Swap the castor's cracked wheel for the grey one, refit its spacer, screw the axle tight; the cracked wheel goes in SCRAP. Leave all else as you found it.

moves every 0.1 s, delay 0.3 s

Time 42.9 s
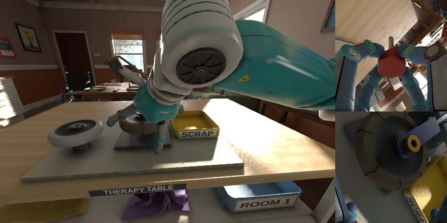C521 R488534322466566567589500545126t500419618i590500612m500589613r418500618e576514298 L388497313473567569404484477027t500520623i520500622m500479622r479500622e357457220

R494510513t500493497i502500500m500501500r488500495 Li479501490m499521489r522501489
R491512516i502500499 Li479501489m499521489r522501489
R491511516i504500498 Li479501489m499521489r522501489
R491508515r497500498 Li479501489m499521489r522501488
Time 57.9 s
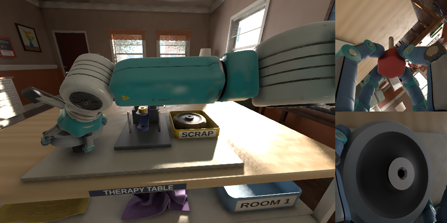C521 R439546328442566548563500577120t500436625i582500617m500570623r450500623e543506297 L388497313473567569404484477027t500520623i520500623m500479622r479500622e357457221

R511481490500503500500 Li479504489m498521489r522504488
R520488479500506500500t500518502m500478505 Li479504489m498521489r522504488
R529493470500509501500 Li479504489m498521489r522504488
R535496466500511501500 Li479504489m498521489r522504488
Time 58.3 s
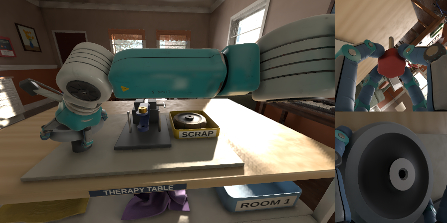C521 R443538324442566547563500578120t500438626i582500617m500571622r450500623e546501296 L391494310472567568404484476027t500520623i520500623m500479622r479500622e361453216

R539498469500512500500e519517498 Li479504489m498521489r522504488
R541499475500512499500e519508501 Li479504489m498521489r522504488
R542499484500511500500e522497506 Li479504489m498521489r522504488
R543500492500511500500e523495506 Li479504489m498521489r522504488
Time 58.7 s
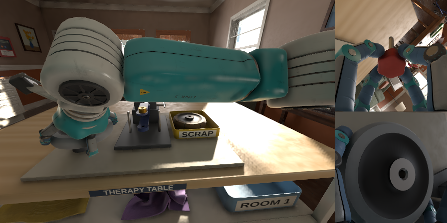C521 R453540315449566556574501567120t500438626i582500617m500571622r450500623e550508299 L388497313473567569404484477027t500520623i520500623m500479622r479500622e357457221

R543501498500510500500e525491507 Li479504489m498521489r522504488
R542500500500510499500e526489507 Li479504489m498521489r522504488
R534499500500508499500e521493504 Li479504489m498521489r522504488
R524499500500506500500e515493503 Li479504489m498521489r522504488
